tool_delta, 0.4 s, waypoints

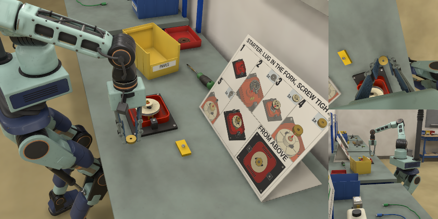R -99 666 698, 1 100 0, -97 1 -25, 30. Base. Camera 729, 0 63 78, 100 0 0

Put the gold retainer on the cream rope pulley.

R443468459500500500494 B500500500
